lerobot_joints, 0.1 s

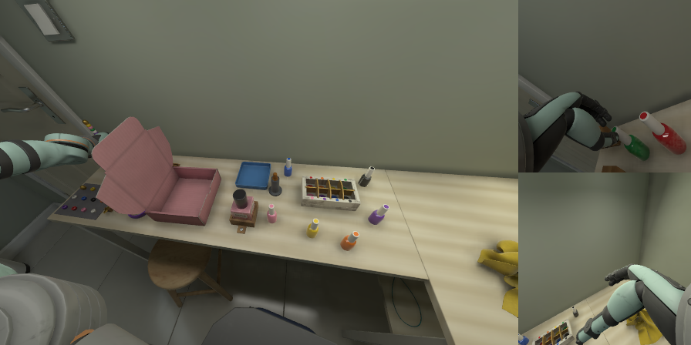R joints 44 105 37 137 -116 114 -91, 359 -242 402, 50 56 -67, 72 -69 -4, 81, tips 13 -10 103, 18 89 104, 3 90 105. L joints 99 114 -121 88 33 -22 101, 473 712 90, 29 23 -93, -72 -59 -37, 20, tips 12 -23 104, 18 -56 105, 3 -56 105. Torso joints 163. Base. Head 19 36. Camera 194 30 474, 61 27 -75, 32 -94 -8
{"right_j1.pos": 43.9, "right_j2.pos": 104.7, "right_j3.pos": 37.0, "right_j4.pos": 137.4, "right_j5.pos": -116.2, "right_j6.pos": 113.6, "right_j7.pos": -91.4, "right_grip.pos": 100, "right_thumb_x.pos": 12.6, "right_thumb_y.pos": -10.3, "right_thumb_z.pos": 103.3, "right_index_x.pos": 17.8, "right_index_y.pos": 89.0, "right_index_z.pos": 104.3, "right_middle_x.pos": 3.4, "right_middle_y.pos": 89.6, "right_middle_z.pos": 105.3, "left_j1.pos": 98.9, "left_j2.pos": 114.0, "left_j3.pos": -120.9, "left_j4.pos": 87.7, "left_j5.pos": 33.5, "left_j6.pos": -22.0, "left_j7.pos": 101.2, "left_grip.pos": 25, "left_thumb_x.pos": 12.3, "left_thumb_y.pos": -23.1, "left_thumb_z.pos": 104.3, "left_index_x.pos": 17.9, "left_index_y.pos": -55.6, "left_index_z.pos": 105.0, "left_middle_x.pos": 3.4, "left_middle_y.pos": -55.5, "left_middle_z.pos": 105.1, "t1.pos": 163.4, "forward.pos": 0.0, "left.pos": 0.0, "turn_left.pos": 0.0, "pan.pos": 19.5, "tilt.pos": 36.1}

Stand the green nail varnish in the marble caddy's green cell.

{"right_j1.pos": 43.9, "right_j2.pos": 104.7, "right_j3.pos": 37.0, "right_j4.pos": 137.4, "right_j5.pos": -116.2, "right_j6.pos": 113.6, "right_j7.pos": -91.4, "right_grip.pos": 100, "right_thumb_x.pos": 12.6, "right_thumb_y.pos": -10.3, "right_thumb_z.pos": 103.3, "right_index_x.pos": 17.8, "right_index_y.pos": 89.0, "right_index_z.pos": 104.3, "right_middle_x.pos": 3.4, "right_middle_y.pos": 89.6, "right_middle_z.pos": 105.3, "left_j1.pos": 98.1, "left_j2.pos": 112.4, "left_j3.pos": -123.1, "left_j4.pos": 87.3, "left_j5.pos": 25.3, "left_j6.pos": -21.6, "left_j7.pos": 110.7, "left_grip.pos": 25, "left_thumb_x.pos": 12.4, "left_thumb_y.pos": -22.8, "left_thumb_z.pos": 104.3, "left_index_x.pos": 17.8, "left_index_y.pos": -55.8, "left_index_z.pos": 104.8, "left_middle_x.pos": 3.5, "left_middle_y.pos": -55.6, "left_middle_z.pos": 105.0, "t1.pos": 163.4, "forward.pos": -0.1, "left.pos": 0.1, "turn_left.pos": 0.0, "pan.pos": 19.4, "tilt.pos": 36.0}
